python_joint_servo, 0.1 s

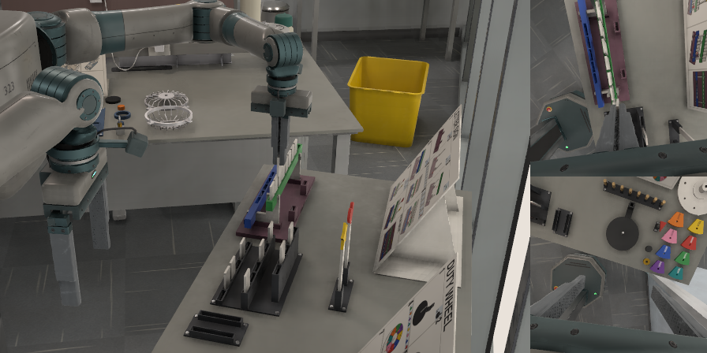R joints 105 79 -80 138 -70 104 -118, 362 -381 333, 0 0 -100, 0 -100 0, 128. L joints 86 48 -85 105 88 -93 -43, 595 273 204, 0 0 -100, 99 -17 0, 4. Torso joints 733. Base. Camera 682 -1197 921, -7 88 -46, 100 9 2
right.servo_j([1.828, 1.374, -1.401, 2.412, -1.216, 1.808, -2.056])
right.gripper.move(0.128)
left.servo_j([1.497, 0.840, -1.477, 1.832, 1.535, -1.618, -0.750])
left.gripper.move(0.004)
torso.move(0.733)
base.move(0.000, 0.000, 0.000)

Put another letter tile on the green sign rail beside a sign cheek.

right.servo_j([1.824, 1.375, -1.404, 2.415, -1.222, 1.804, -2.057])
left.servo_j([1.511, 0.947, -1.481, 1.770, 1.542, -1.620, -0.918])
left.gripper.move(0.000)
torso.move(0.735)
